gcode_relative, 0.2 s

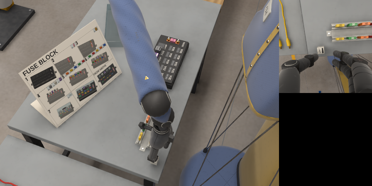R 440 181 91, 0 -1 -100, -38 -92 1, 43, tips 0 -33 177, 15 33 178, -15 32 178. Base. Camera 461 738 1251, 6 -58 -81, -99 -10 0

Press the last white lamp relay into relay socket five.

G91 G1 X-1.7 Y20.9 Z-5.8 A0.1 B0.3 C3.0 S43.4
